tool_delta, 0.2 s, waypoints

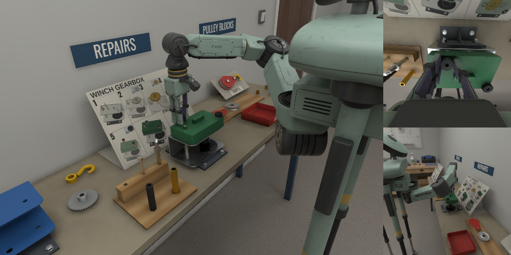R -57 371 786, 0 100 1, 65 0 76, 27. Base. Camera 536, -3 47 88, 100 5 0

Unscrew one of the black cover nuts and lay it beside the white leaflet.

R499499499500499458496 B500500500
